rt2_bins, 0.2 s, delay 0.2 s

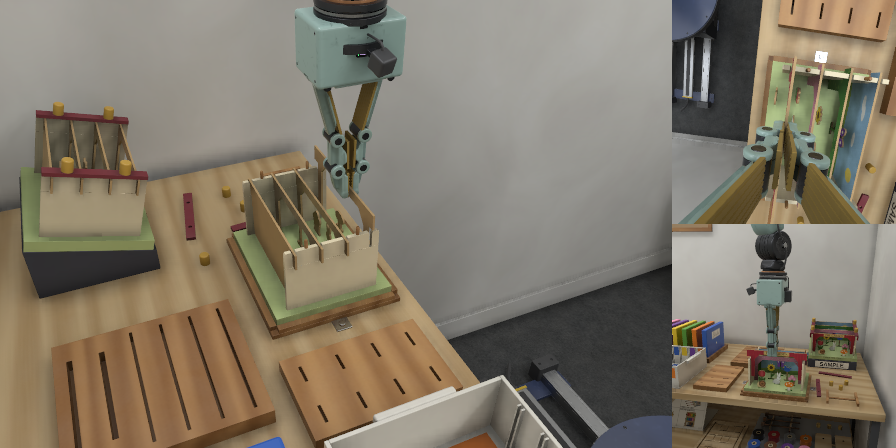R 603 -415 164, 0 0 -100, 100 0 0, 2. Base. Camera 921 273 639, -32 -74 -59, -92 40 1

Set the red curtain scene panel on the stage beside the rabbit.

0 128 128 128 128 128 128 255 128 128 128
